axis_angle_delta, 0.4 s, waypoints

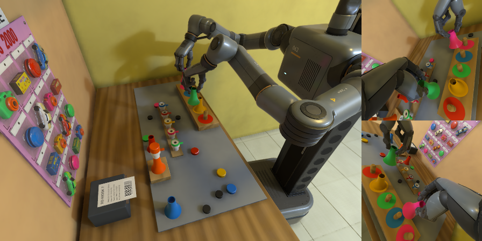R 544 -297 185, 0 1 -100, 84 55 1, 16, tips 17 31 123, 25 62 124, 6 64 124, -13 42 57. L 544 -75 196, 0 0 -100, -84 54 0, 17, tips 17 -30 123, 25 -63 125, 6 -63 124, -14 -43 56. Base. Camera 702 616 626, -10 -75 -65, -99 16 -3

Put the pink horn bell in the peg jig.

right position: -1.5 -6.7 -1.4; rotation: -0.14 0.09 -0.99 3.0; gripper: 0.0; thumb: 0.2 2.1 -0.8; index: -0.1 -1.1 -0.4; middle: 0.0 -1.1 -0.5; ring: 0.0 0.1 -0.1
left position: -2.2 -8.6 -0.5; rotation: -0.01 0.00 -1.00 17.3; gripper: 0.2; thumb: 0.2 -1.7 -0.5; index: -0.1 0.8 -0.2; middle: 0.0 0.8 -0.3; ring: 0.0 0.0 0.0
base: 0.0 0.0 0.0
